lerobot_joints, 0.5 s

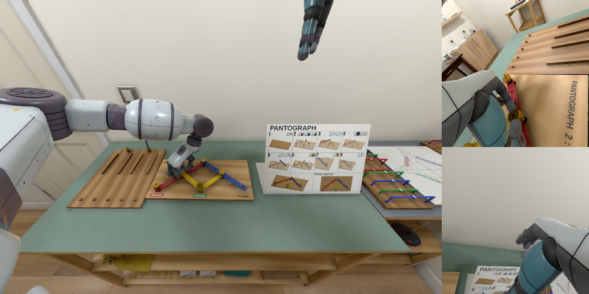R joints 138 29 -73 101 77 -105 74, 689 -13 528, 0 0 -100, 99 -11 0, 119, tips 21 -14 152, 30 130 154, 6 130 155. L joints 116 55 -108 105 100 -106 -155, 571 353 39, 1 1 -100, 90 -44 1, 9, tips 26 -38 133, 27 -77 134, 9 -56 78. Torso joints 452. Base. Camera 210 30 569, 72 27 -63, 35 -94 0
{"right_j1.pos": 137.6, "right_j2.pos": 29.1, "right_j3.pos": -73.2, "right_j4.pos": 101.3, "right_j5.pos": 77.1, "right_j6.pos": -105.1, "right_j7.pos": 73.7, "right_grip.pos": 100, "right_thumb_x.pos": 21.3, "right_thumb_y.pos": -13.6, "right_thumb_z.pos": 151.9, "right_index_x.pos": 29.9, "right_index_y.pos": 129.6, "right_index_z.pos": 153.6, "right_middle_x.pos": 5.8, "right_middle_y.pos": 130.3, "right_middle_z.pos": 154.5, "left_j1.pos": 116.4, "left_j2.pos": 55.3, "left_j3.pos": -108.0, "left_j4.pos": 105.4, "left_j5.pos": 100.1, "left_j6.pos": -106.4, "left_j7.pos": -154.9, "left_grip.pos": 7, "left_thumb_x.pos": 25.6, "left_thumb_y.pos": -37.5, "left_thumb_z.pos": 132.6, "left_index_x.pos": 26.9, "left_index_y.pos": -76.8, "left_index_z.pos": 134.3, "left_middle_x.pos": 8.8, "left_middle_y.pos": -56.2, "left_middle_z.pos": 78.4, "t1.pos": 451.6, "forward.pos": 0.0, "left.pos": 0.0, "turn_left.pos": 0.0}

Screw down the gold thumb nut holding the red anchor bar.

{"right_j1.pos": 137.4, "right_j2.pos": 29.1, "right_j3.pos": -73.3, "right_j4.pos": 101.3, "right_j5.pos": 77.0, "right_j6.pos": -105.1, "right_j7.pos": 73.7, "right_grip.pos": 100, "right_thumb_x.pos": 21.2, "right_thumb_y.pos": -13.5, "right_thumb_z.pos": 151.9, "right_index_x.pos": 30.0, "right_index_y.pos": 129.5, "right_index_z.pos": 153.6, "right_middle_x.pos": 5.7, "right_middle_y.pos": 130.2, "right_middle_z.pos": 154.5, "left_j1.pos": 116.9, "left_j2.pos": 55.2, "left_j3.pos": -109.0, "left_j4.pos": 105.6, "left_j5.pos": 99.9, "left_j6.pos": -105.5, "left_j7.pos": -154.7, "left_grip.pos": 9, "left_thumb_x.pos": 25.6, "left_thumb_y.pos": -35.3, "left_thumb_z.pos": 132.7, "left_index_x.pos": 26.9, "left_index_y.pos": -77.9, "left_index_z.pos": 134.4, "left_middle_x.pos": 8.8, "left_middle_y.pos": -56.3, "left_middle_z.pos": 78.5, "t1.pos": 452.3, "forward.pos": 0.0, "left.pos": 0.0, "turn_left.pos": 0.0}
